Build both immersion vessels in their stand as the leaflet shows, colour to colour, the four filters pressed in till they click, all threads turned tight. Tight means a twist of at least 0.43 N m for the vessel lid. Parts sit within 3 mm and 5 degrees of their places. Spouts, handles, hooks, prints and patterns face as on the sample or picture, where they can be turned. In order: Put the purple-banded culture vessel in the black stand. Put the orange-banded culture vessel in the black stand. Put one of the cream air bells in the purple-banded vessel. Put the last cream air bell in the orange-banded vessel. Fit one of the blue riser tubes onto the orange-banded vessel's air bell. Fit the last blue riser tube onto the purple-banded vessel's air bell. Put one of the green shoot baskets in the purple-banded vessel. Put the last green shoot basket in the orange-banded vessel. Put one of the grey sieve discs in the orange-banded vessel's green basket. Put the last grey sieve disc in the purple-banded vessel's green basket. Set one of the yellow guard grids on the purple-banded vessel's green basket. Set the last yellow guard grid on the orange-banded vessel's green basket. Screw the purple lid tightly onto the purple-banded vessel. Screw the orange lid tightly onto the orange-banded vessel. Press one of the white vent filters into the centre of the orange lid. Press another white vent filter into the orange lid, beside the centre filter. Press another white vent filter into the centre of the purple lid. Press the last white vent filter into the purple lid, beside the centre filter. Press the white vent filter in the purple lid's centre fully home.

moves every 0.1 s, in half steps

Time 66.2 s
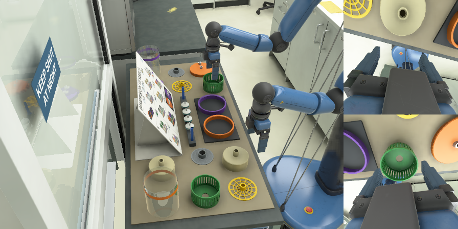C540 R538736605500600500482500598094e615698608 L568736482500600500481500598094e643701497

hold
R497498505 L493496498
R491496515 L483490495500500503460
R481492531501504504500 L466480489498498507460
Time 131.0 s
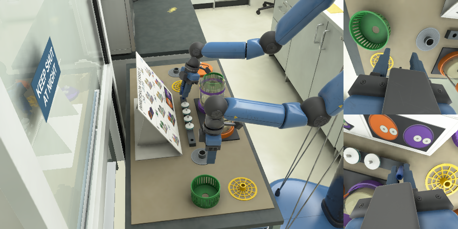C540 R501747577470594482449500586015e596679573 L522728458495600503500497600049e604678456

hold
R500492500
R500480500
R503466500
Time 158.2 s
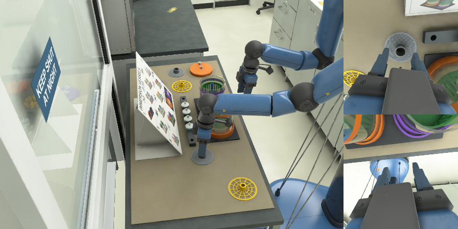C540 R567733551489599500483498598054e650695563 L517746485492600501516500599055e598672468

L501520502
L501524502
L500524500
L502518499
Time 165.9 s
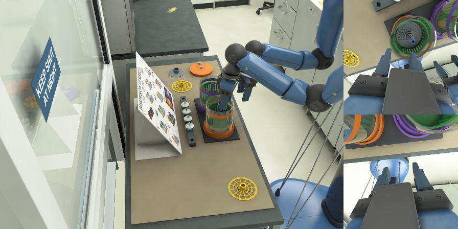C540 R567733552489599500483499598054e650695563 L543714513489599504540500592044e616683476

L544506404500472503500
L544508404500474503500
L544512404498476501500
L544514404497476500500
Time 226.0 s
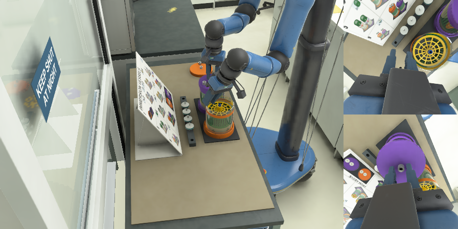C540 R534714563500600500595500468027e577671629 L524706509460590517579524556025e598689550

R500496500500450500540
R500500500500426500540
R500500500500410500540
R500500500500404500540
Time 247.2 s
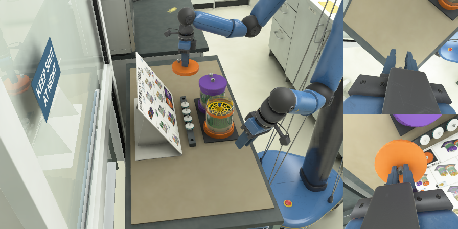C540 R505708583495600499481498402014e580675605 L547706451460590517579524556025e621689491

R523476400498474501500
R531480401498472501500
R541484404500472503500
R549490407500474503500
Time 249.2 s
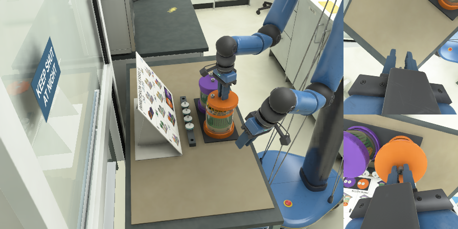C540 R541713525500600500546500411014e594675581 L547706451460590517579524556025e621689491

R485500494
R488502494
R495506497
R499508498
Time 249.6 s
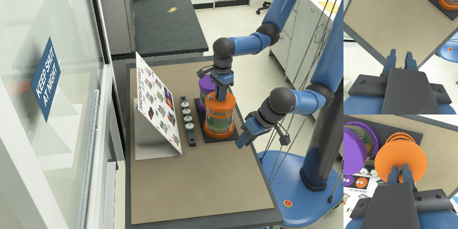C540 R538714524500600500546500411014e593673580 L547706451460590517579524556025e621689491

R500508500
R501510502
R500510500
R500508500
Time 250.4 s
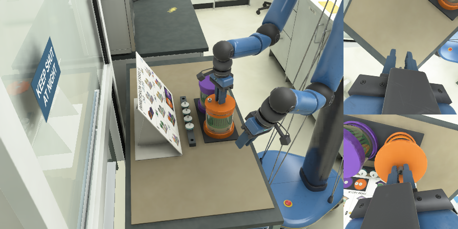C540 R538717524499600500545500411014e593673580 L547706451460590517579525556025e621689491

R501512502500554500500
R501512502502580499500
R501512502500598497500
R501512502499604498500
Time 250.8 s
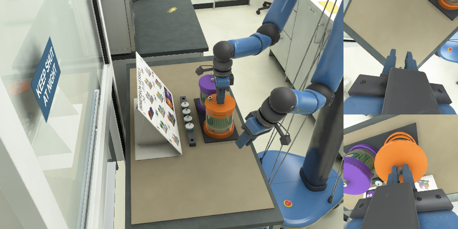C540 R538717524499600500491500400014e593674580 L547706451460590517579525556025e621689491

R501512502499606498500
R501512502500608497500
R501512502500608497500
R501512502500606500500
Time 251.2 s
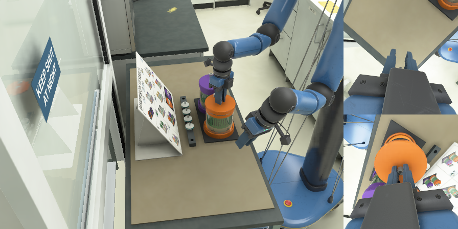C540 R538717524499600500422499437014e593674580 L547706451460590517579525556025e621689491

R501512502500606500500
R501512502499606498500
R501512502499606498500
R501512502500608500500
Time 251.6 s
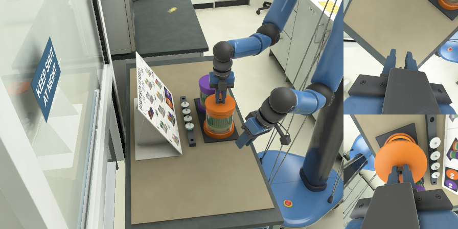C540 R538718524499600500401499513014e593674580 L547706451460590517579525556025e621689491

R501512502500608500500
R501512502499606498500
R501512502499606498500
R501512502500608500500
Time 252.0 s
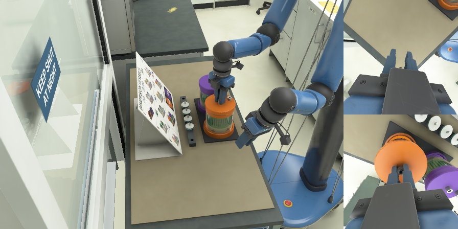C540 R538718524499600500441500580014e593674580 L547706451460590517579525556025e621689491

R501512502500608500500
R501512502499606498500
R501512502499606498500
R501512502500608500500
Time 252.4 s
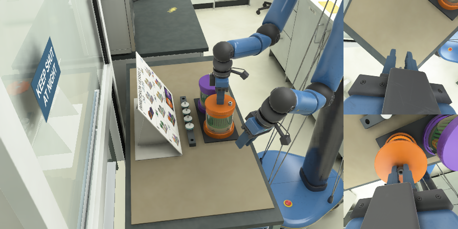C540 R538718524499600500507500600014e593674580 L547706451460590517579525556025e621689491

R501512502500608500500
R501512502499606498500
R500512500499606498500
R501512502499608498500
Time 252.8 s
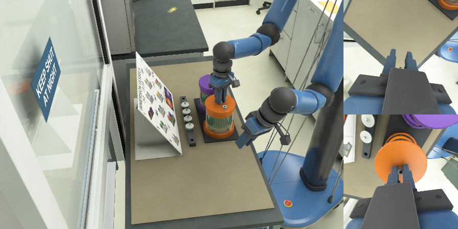C540 R538718524499600500583500555014e593674580 L547706451460590517579525556025e621689491

R501512502500606500500
R500512500500606500500
R501512502500604500500
R501512502500590500500
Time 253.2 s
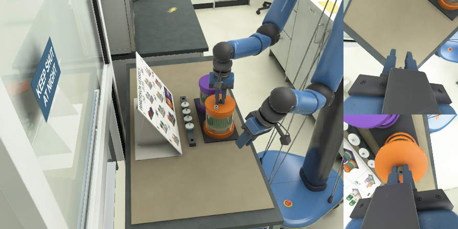C540 R538718524499600500598501479014e593674580 L547706451460590517579525556025e621689491

R500510500500568500500
R501506502500538500500
R501504502500514500513
hold
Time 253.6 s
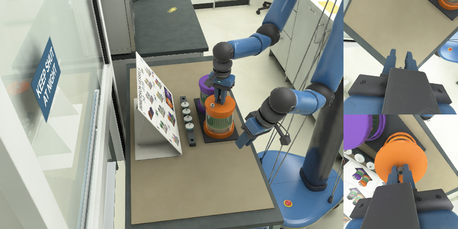C540 R538718524500600500586500449014e593674580 L547706451460590517579524556025e621689491

hold
hold
R500498500
R500490500
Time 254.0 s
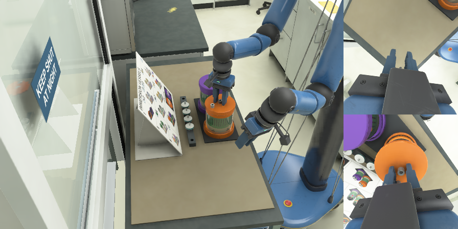C540 R538718524500600500586500449027e593674580 L547706451460590517579524556025e621689491

R500480500
R500476500
R500478500500496500500
R500486500500474500500
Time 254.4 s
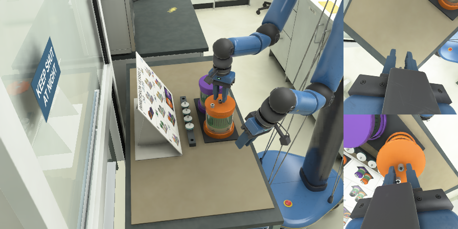C540 R538714524500600500586501450027e593673579 L547706451460590517579524556025e621689491

R500496500500448500540
R500500500500422500540
R501500502500406500540
R501500502500398500540
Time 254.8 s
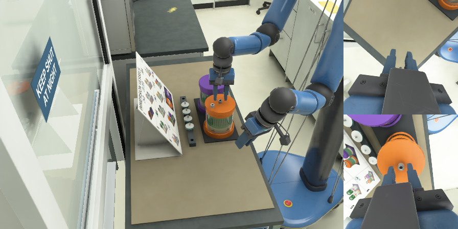C540 R538713524499600500600501503038e593673580 L547706451460590517579524556025e621689491

R500500500500398500540
R500500500500398500500
R500500500502396499500
R500500500502396499500
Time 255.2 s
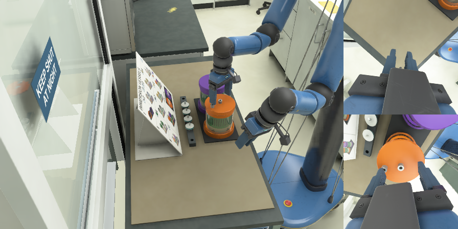C540 R538714524500600500568500573078e593673580 L547706451460590517579524556025e621689491

R502498499500398500500
R502498499500398500500
R501500502500396500500
R501500502500396500500
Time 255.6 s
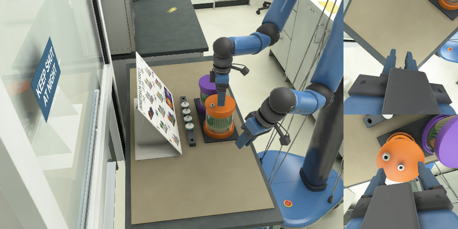C540 R538713524500600500496500600078e593673580 L547706451460590517579524556025e621689491

R500500500500398500500
R500500500500398500500
R500500500500398500500
R500500500500398500500
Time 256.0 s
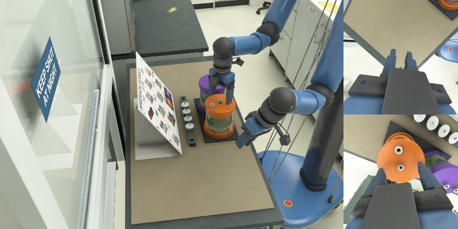C540 R538714524500600500426500567078e593673580 L547706451460590517579524556025e621689491

R500498500500396500500
R500498500500396500500
R501500502501400502500
R501500502501416502500
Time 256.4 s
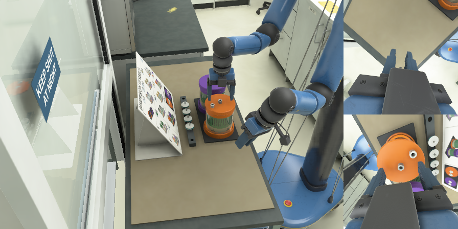C540 R538713524500600500400500495078e593673580 L547706451460590517579524556025e621689491

R499500498500432500500
R489498493500448500500
R483498488500460500500
R482500487500468500500
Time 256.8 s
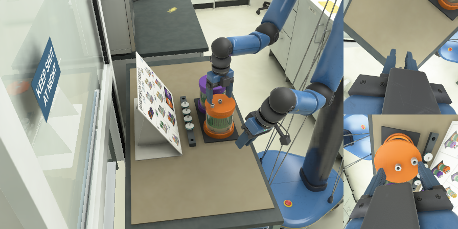C540 R536713523500600500411500454078e591671578 L547706451460590517579524556025e621689491

R483500488500472500500
R489498493500484500500
hold
hold
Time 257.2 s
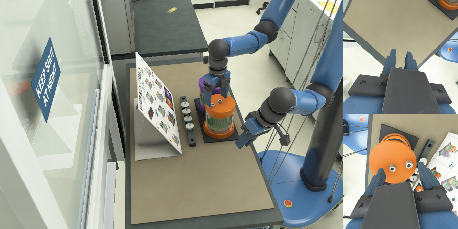C540 R533713521500600500418500443078e589669577 L547706450460590517579524556025e621689491

hold
R503500500500500500500
hold
hold
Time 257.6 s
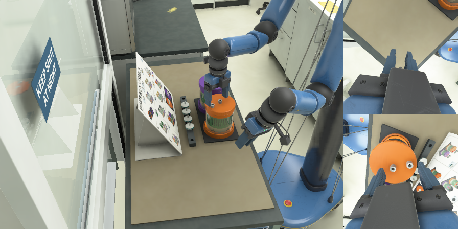C540 R534713521500600500418500443078e589669577 L547706451460590517579524556025e621689491

hold
R502502499500494500500
R503504498500490500500
R502512499
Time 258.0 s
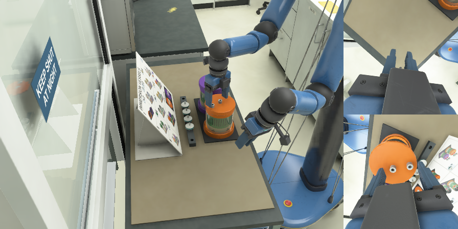C540 R534714521500600500420500439078e589669577 L547706451460590517579524556025e621689491

R500518500500498500500
R500518500
R500512500
R500508500
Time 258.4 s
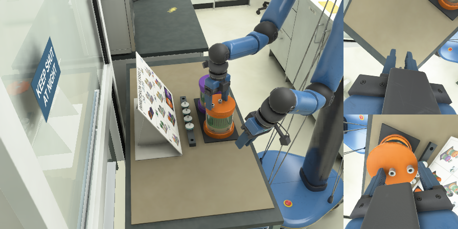C540 R534718521500600500421500439078e590669577 L547706451460590517579524556025e621689491

R501506502
hold
hold
R500498500500500500460
R500500500500500500460
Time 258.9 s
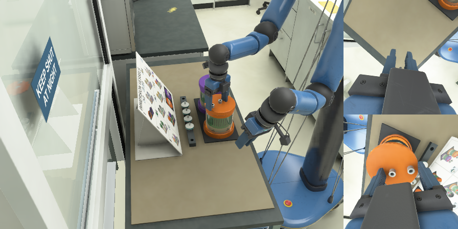C540 R534718521500600500421500439078e590670577 L547706451460590517579524556025e621689491

R500500500500500500460
R500500500500500500460
R500498500500500500460
R501498502500500500490
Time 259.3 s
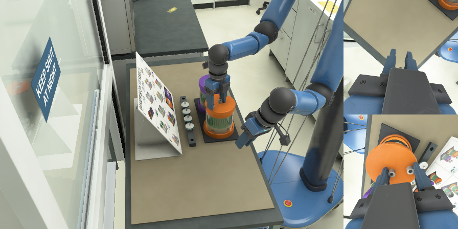C540 R534718521500600500421500439058e590669577 L547706450460590517579524556025e621689491

R501500502500500500490
R501506502500500500490
R501516502
R501524502500504500500
R500530503500510500500
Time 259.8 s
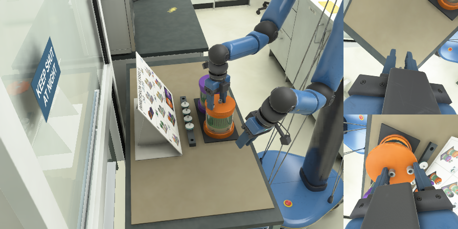C540 R534719521500600500420500440058e589669577 L547706451460590516579525556025e621689491

R499532506500522500500
R498532507500532500500
R499532508500536500500
R499532508500536500500
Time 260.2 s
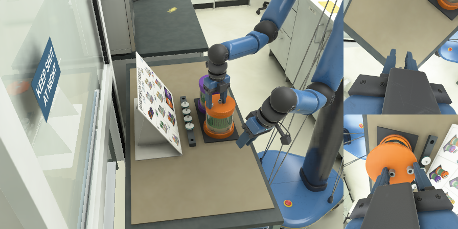C540 R533719521500600500409500458058e589669577 L548706451460590516579525556025e621689491

R500532510500536500500
R500532510500536500500
R500532510500536500500
R500532510500538500500
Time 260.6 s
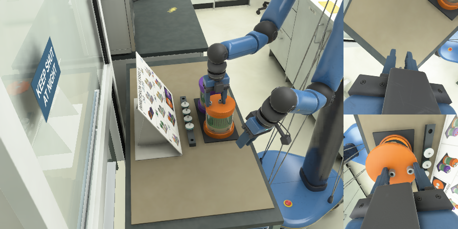C540 R533719523500600500402500482058e589670578 L548706451460590516579525556025e621689491

R502532512500538500500
R502532512500538500500
R503532510502540499500
R503532510502542499500
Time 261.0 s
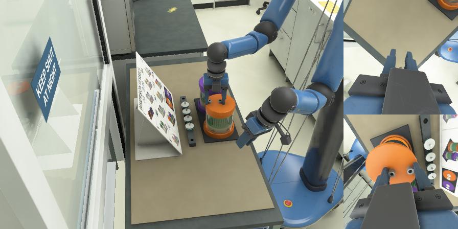C540 R533719524500600500400500507058e589671579 L548706451460590516579525556025e621689491

R504530512500542500500
R504530512502542499500
R505530509502542499500
R505530509502542499500
